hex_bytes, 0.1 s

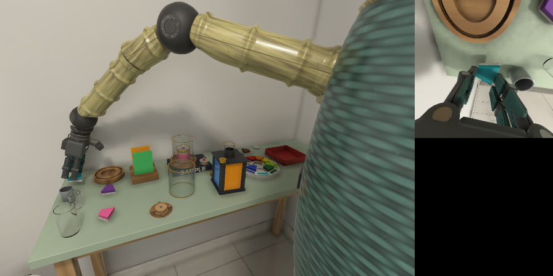R -520 408 684, -34 94 -7, 20 0 -98, 37. Base. Camera 474, 1 35 94, 100 -2 0

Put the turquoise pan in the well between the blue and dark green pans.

7B38016BD800800800BAC800800800
